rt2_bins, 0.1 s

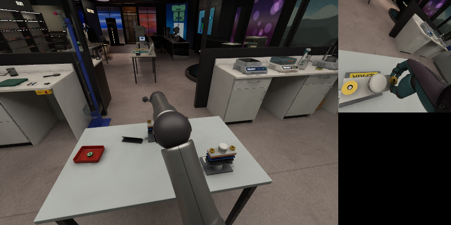R 726 -34 153, 0 0 -100, 75 -66 0, 20, tips 12 30 124, 24 65 125, 6 65 125, -9 40 60, -21 40 55. Base. Camera 29 131 672, 81 -22 -54, -26 -97 0

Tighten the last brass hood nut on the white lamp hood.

0 128 128 128 128 129 165 187 128 127 128 128 128 128 128 128 128 128 128 128 128 128 128 128 128 128
